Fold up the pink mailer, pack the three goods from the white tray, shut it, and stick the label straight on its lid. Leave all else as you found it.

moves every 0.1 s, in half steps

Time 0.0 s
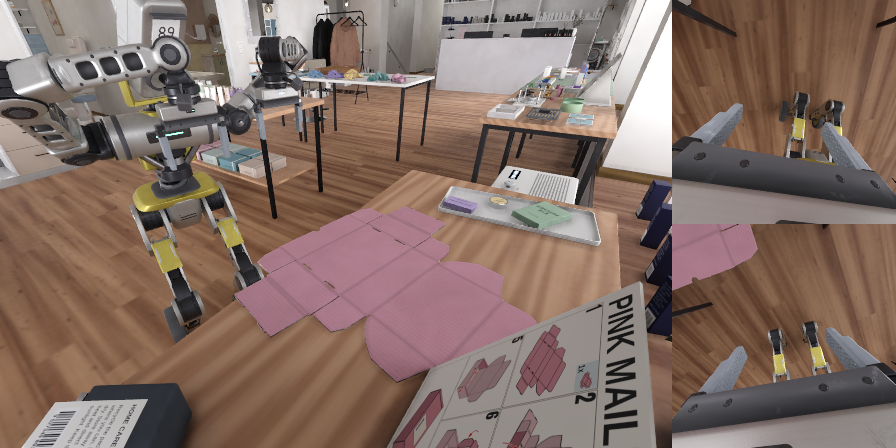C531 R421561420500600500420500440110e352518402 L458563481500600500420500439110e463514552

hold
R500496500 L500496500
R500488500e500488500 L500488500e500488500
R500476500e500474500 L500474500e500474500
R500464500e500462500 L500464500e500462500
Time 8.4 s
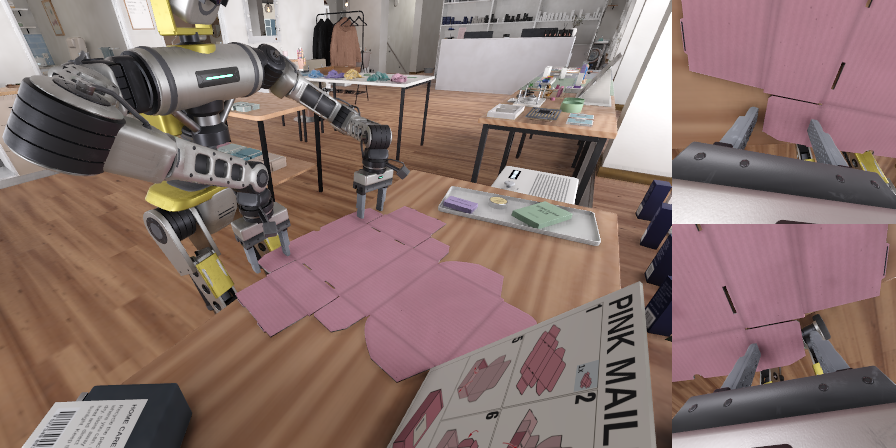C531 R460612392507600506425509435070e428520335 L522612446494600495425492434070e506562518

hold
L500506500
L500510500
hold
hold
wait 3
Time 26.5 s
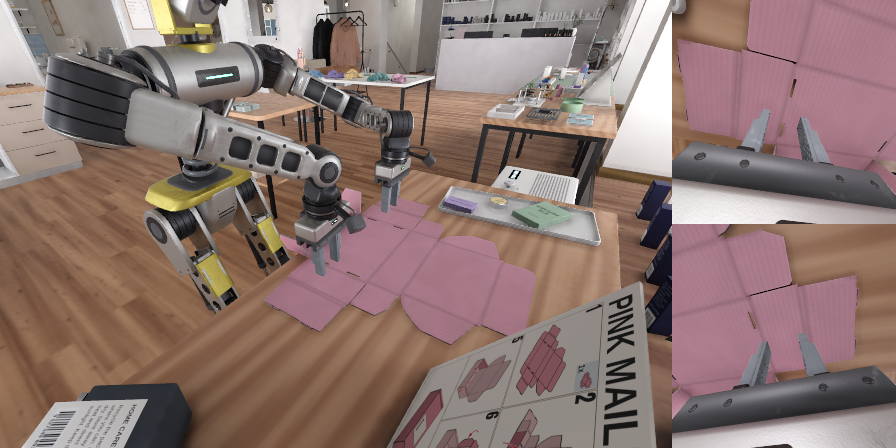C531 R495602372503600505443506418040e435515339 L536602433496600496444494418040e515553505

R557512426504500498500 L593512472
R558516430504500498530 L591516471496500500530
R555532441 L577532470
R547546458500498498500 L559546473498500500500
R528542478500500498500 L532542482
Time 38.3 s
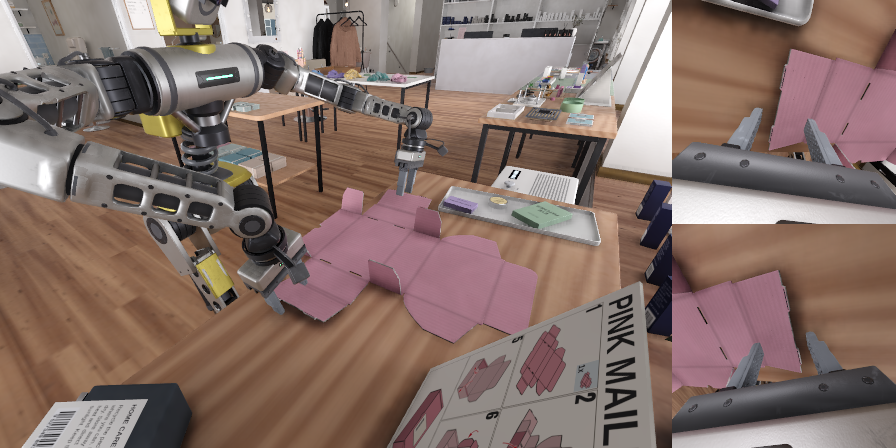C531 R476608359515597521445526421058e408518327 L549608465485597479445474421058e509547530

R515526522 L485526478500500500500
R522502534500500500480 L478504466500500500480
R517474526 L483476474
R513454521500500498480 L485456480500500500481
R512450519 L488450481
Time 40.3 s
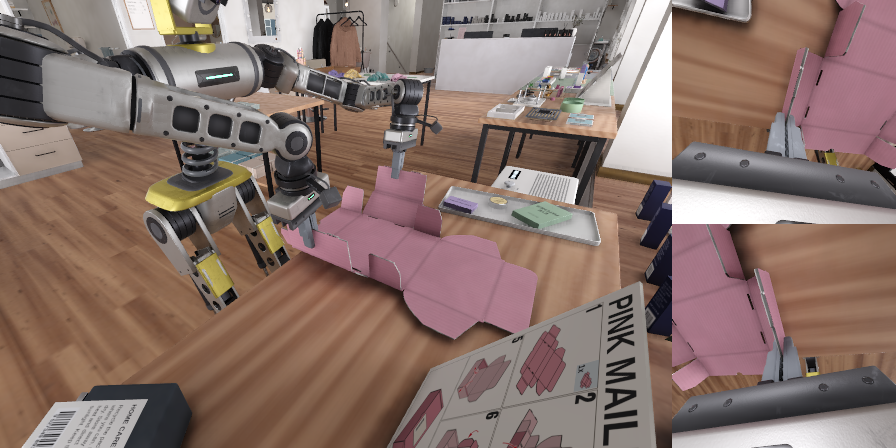C531 R487585375508599511444513418002e422507333 L538585449493599490444487418002e514545522

R554458578476500517500 L448456420522502485500e537478411
R554472582476500517518 L446474418522502485519e537462405
R537486558485500510500 L461488444515500490500e523468439
R515492522496500502531 L483492478505500495537e511474476
R495476491 L505476509e507466511
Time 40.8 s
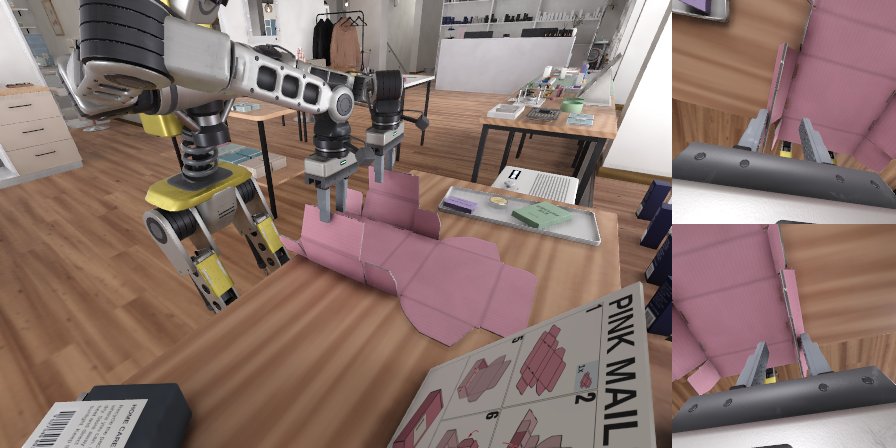C531 R496580388498600497443496418045e444501349 L529579436503600504444505418045e521538504

R479460478 L511460527e504464532
R461470497 L485472538496500499500e497476543
R446496521 L452498538493500495500e489500556
R441524529502500500500 L438524536491502491500e483512559
R445542527 L439542532488500487500
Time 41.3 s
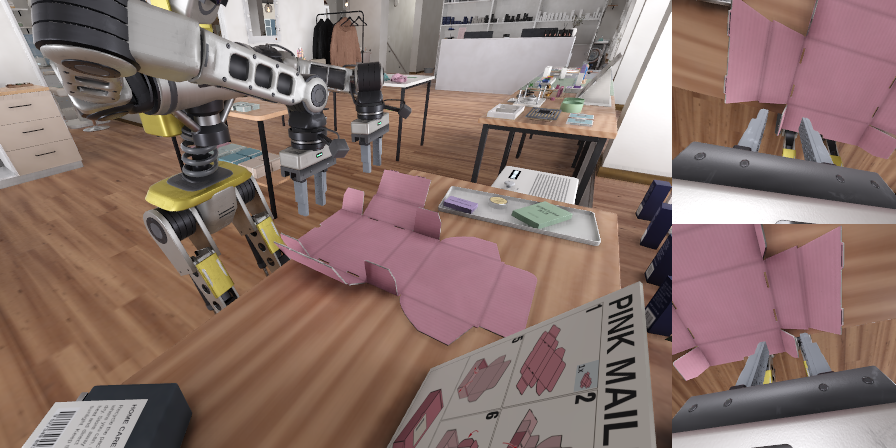C531 R484578390499600498443498418045e437497344 L521578445508600498443503418045e520534516

R447550527504500500500 L439550530486500486500
R447552525 L439552530486500486500
R447552525502500498500 L441552529486500486500
R450548522502500498500 L445548527488500487500
R470530516 L466530518493502491500
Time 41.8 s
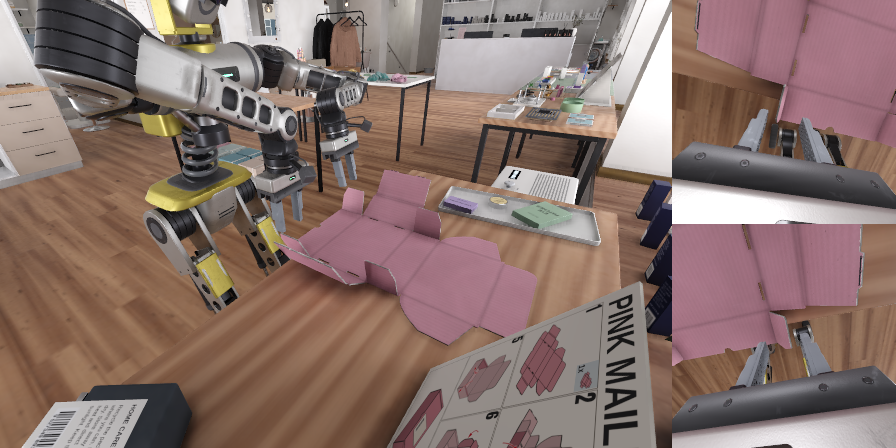C531 R471591397500600500443500418045e437502342 L505591453521597486443500418045e513539529

L487510508
L500500500500500500500
hold
hold
L500500500
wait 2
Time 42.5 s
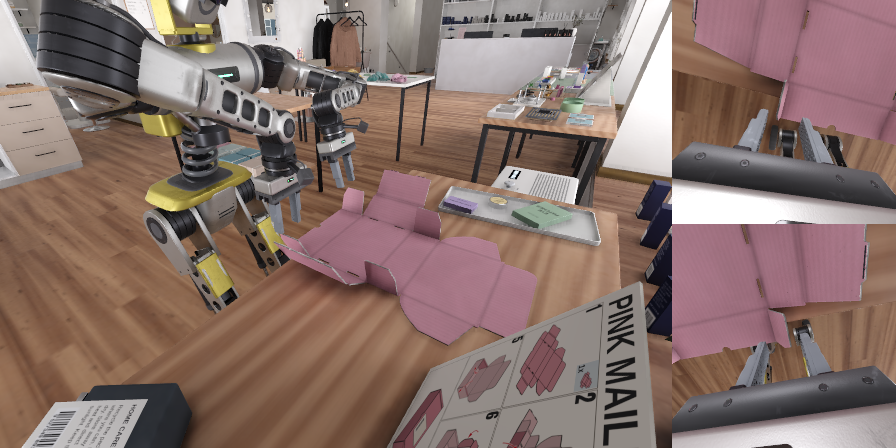C531 R471591397500600500443500418045e437503342 L505591453522597486443501418045e512540530

L503526496491502489497
R500504500 L507552493483504478496
R500520500500502500500 L505564495483504474497
R502538500500504500500 L504560498485502478500
R506546501500504500500 L502540498490502487497
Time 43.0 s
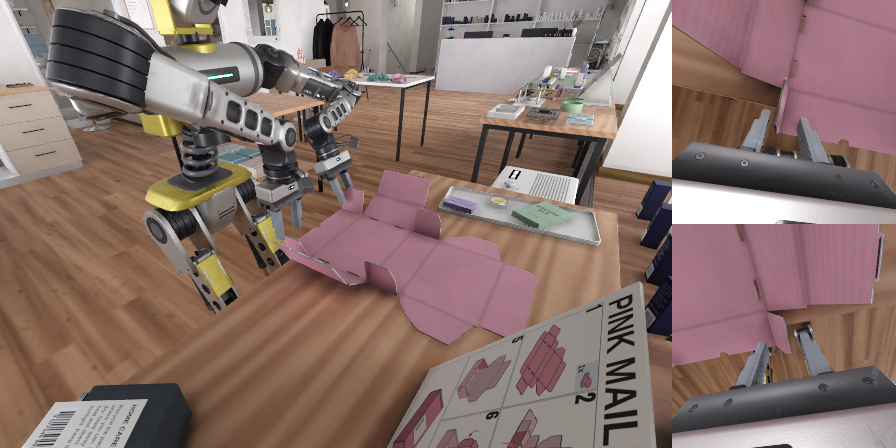C531 R471597397500600500442500419045e438506343 L506605452537589474441500419036e508545534

R511542505500502500497 L500516500
R514524512500500500496 L500504500498500500497
R517506520500500500497
R522500532e530500529 L500500502500500500497
R527504541500500500497
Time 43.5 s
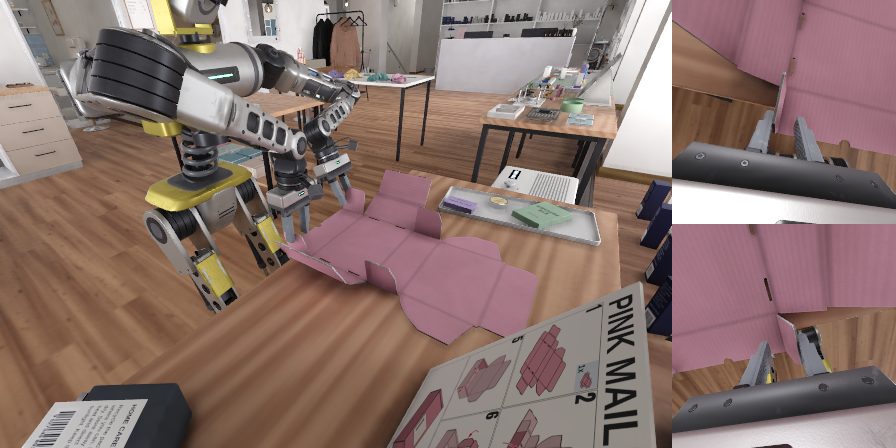C531 R476601402500600500441500419036e444510347 L506605452538588472441500419030e507546535

R532510544 L500500500500500500497
R532516544502500500497
R529526539 L500500500500500500497
R524536533500500500497 L500500500
R517542524 L500500500500500500497
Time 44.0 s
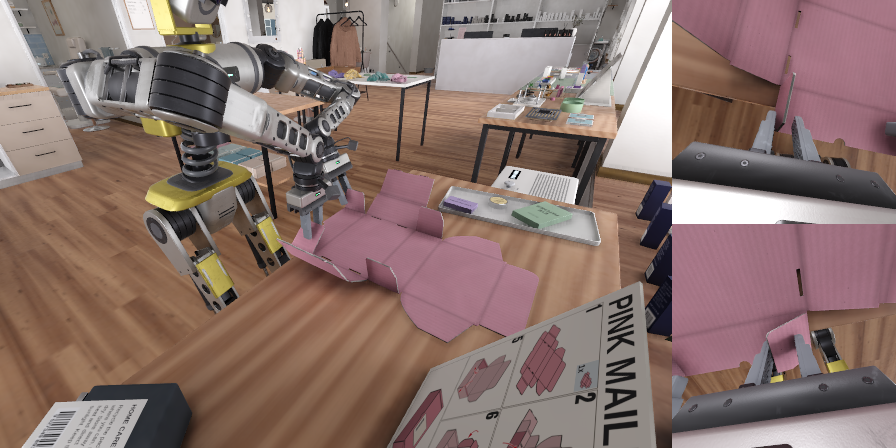C531 R483607412500600500441499419032e453515357 L506605452538588472441500419021e507546535

R510540515
R505534507 L500500498500500500497
R500524502 L502502498
R493498491 L502502500500500500497
R483470478
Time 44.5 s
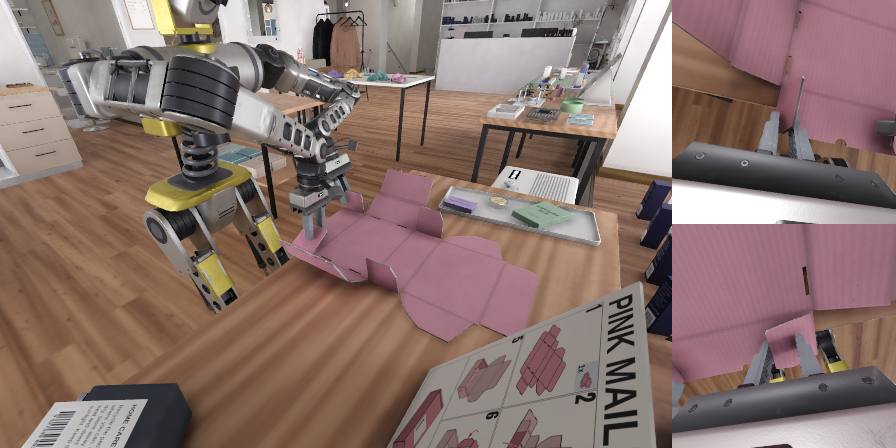C531 R483607412499600498441497419030e455517360 L506606452538588472441500419015e507546535

R469462458 L500500500500500500497
R465460442504500498511e448460440
R489458431e449460448 L500498500500500500497
R524454431502500500505e457466461
R557460437 L502500500500500500497
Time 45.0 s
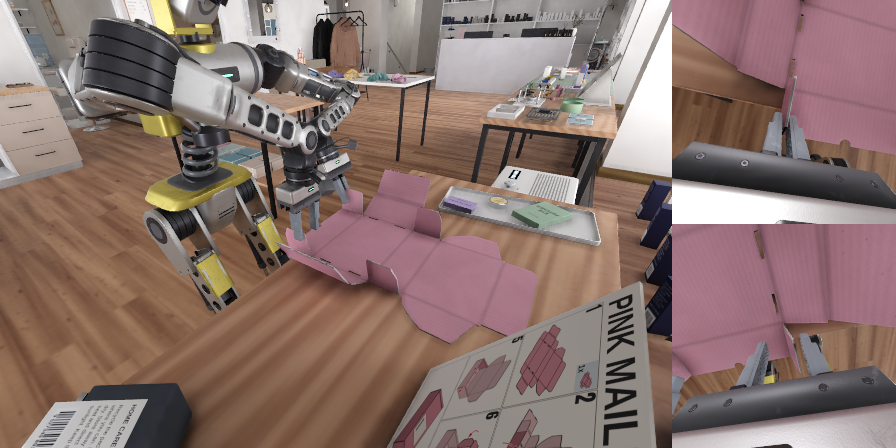C531 R482596397500600500441500419044e444508347 L506605452538588472441500419003e507546535

R574470445 L500502500
R582482448
R584492445500500502500
R583498441
R581502440
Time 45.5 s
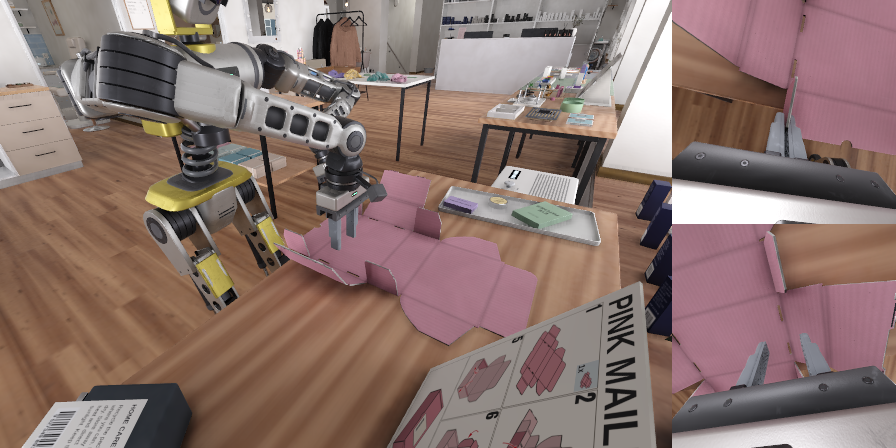C531 R504593381499600501441500419044e445510348 L506605452538588472441500419002e507546535

R581504442500500502500
R579504440
R576504444502500500500
R570504449
R552502463500500500500
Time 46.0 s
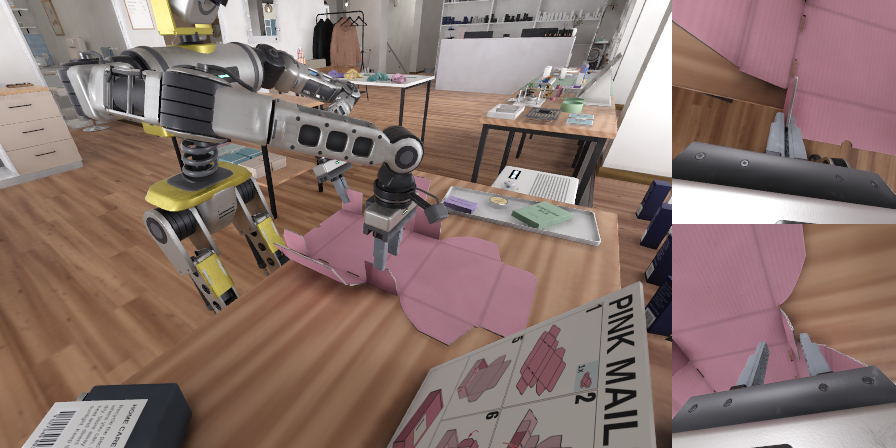C531 R523594367497600503441501419044e454520358 L506605452538588472441500419002e507546535

R524500483
R507500495
R502500498
hold
hold
hold
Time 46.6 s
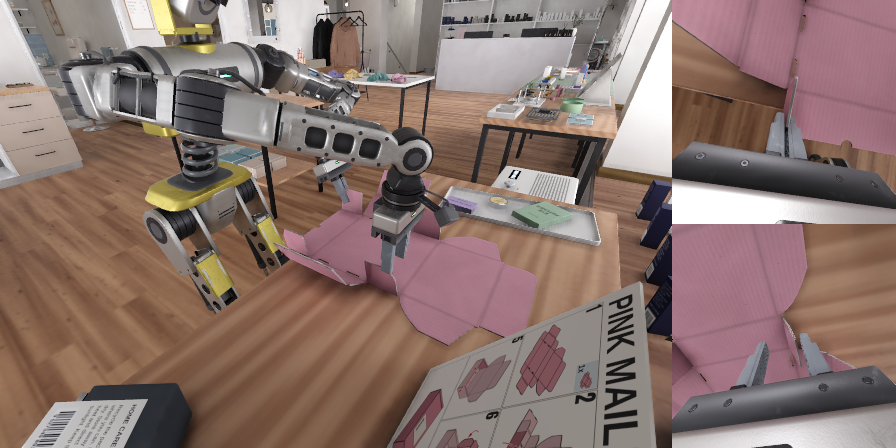C531 R525594366497600502441500419044e456522361 L506605452538588472441500419002e507546535

R501520492498500496497
R501540488495500495496
R501556494
R504558503498500498497 L502500498502500502500
R505542507 L507496495509500511500
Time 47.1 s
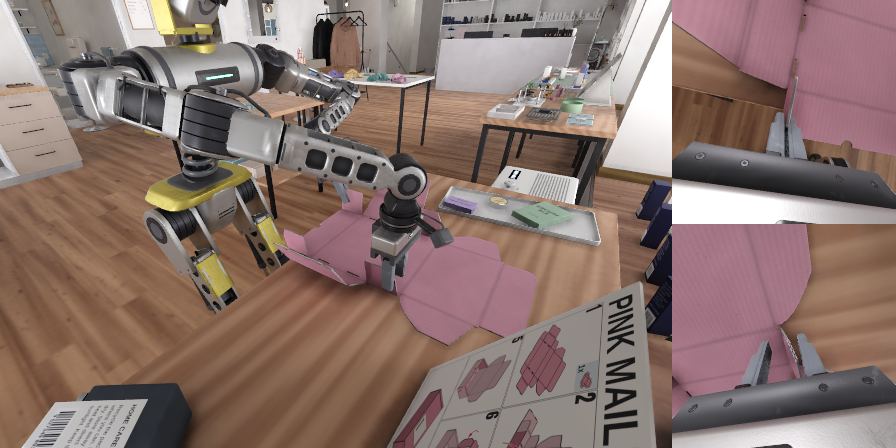C531 R525605365500600500441500419037e457527363 L506605452537589473441500419002e507546535

R505518505500498500497 L511492493515500522500
L513488492519500526500
R502502502500500500497 L511488493520498528500
L509488491520498528500
R500500500500500500497 L509490493520500528500
